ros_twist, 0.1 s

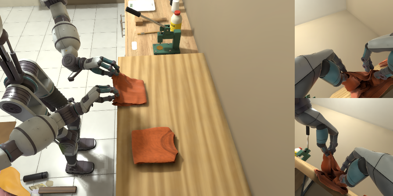R 373 -40 53, 88 26 -39, 37 15 92, 12, tips 22 41 153, 30 74 155, 6 72 155. L 379 67 93, 84 -25 -48, -45 14 -88, 0, tips 22 -52 151, 29 -71 154, 6 -70 153. Base. Camera 495 -731 922, 4 60 -80, 100 -7 0

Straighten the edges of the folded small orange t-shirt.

right_twist: {linear: {x: 0.000, y: 0.000, z: 0.000}, angular: {x: 0.00, y: 0.00, z: 0.00}}
right_gripper: {position: 0.004}
right_thumb: {thumb_x: 0.006, thumb_y: 0.054, thumb_z: -0.025}
right_index: {index_x: 0.000, index_y: -0.042, index_z: -0.019}
right_middle: {middle_x: 0.000, middle_y: -0.034, middle_z: -0.015}
left_twist: {linear: {x: 0.000, y: 0.000, z: 0.000}, angular: {x: 0.00, y: 0.00, z: 0.00}}
left_gripper: {position: 0.000}
left_thumb: {thumb_x: 0.000, thumb_y: 0.000, thumb_z: 0.000}
left_index: {index_x: 0.000, index_y: 0.000, index_z: 0.000}
left_middle: {middle_x: 0.000, middle_y: 0.000, middle_z: 0.000}
cmd_vel: {linear: {x: 0.000, y: 0.000}, angular: {z: 0.00}}
